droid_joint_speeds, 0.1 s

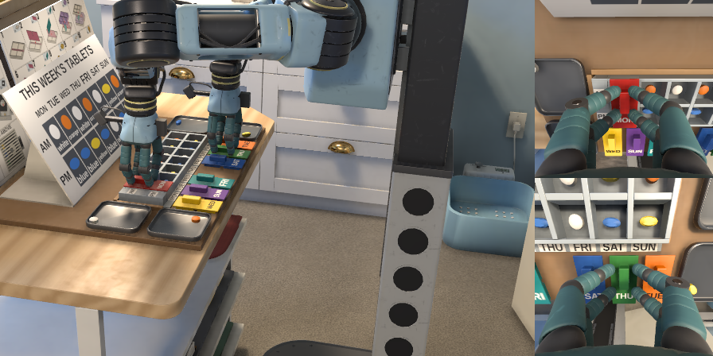R joints 61 42 -90 128 -119 88 -5, 311 -96 818, 0 0 -100, 2 -100 0, 22, tips 18 -19 131, 19 19 131, -19 19 131, -19 -19 131. L joints 98 37 -120 110 -94 64 -17, 415 130 832, 1 0 -100, 0 -100 0, 8, tips 19 13 131, 19 -12 131, -19 -11 131, -19 13 130. Torso joints 683. Base. Camera -84 1421 1492, 17 -88 -43, -98 -21 3

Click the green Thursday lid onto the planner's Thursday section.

[0.00, 0.00, 0.00, 0.00, 0.00, 0.00, 0.00, 0.80, 0.000, 0.000, 0.000, 0.000, 0.000, 0.000, 0.000, 0.000, 0.000, 0.000, 0.000, 0.000, 0.06, 0.01, 0.06, 0.00, 0.15, 0.10, -0.08, 1.00, -0.002, -0.010, -0.010, 0.000, 0.011, -0.011, 0.000, 0.020, -0.012, 0.000, -0.020, -0.010, -0.001, 0.000, 0.000, 0.00]
